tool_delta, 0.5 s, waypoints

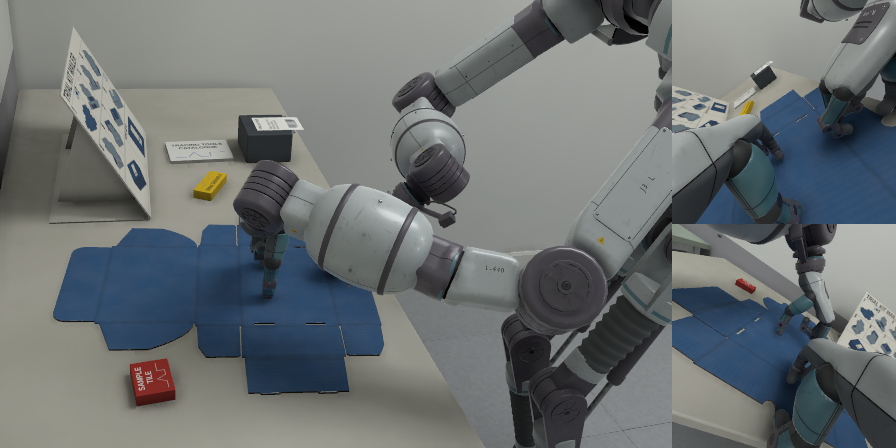R 111 770 1132, -9 100 -1, -99 -9 -13, 29, tips 25 24 134, 25 92 135, 8 54 93. L -49 750 1090, -1 100 0, 17 0 -99, 46, tips 21 -11 153, 22 -102 154, 9 -54 87. Base. Camera 772, 5 50 86, 99 -10 0

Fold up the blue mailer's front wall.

R501514501500499500488t499502499i500501500m500500501 L500502527498501500497t500496501i500500501m500499496 B500500500
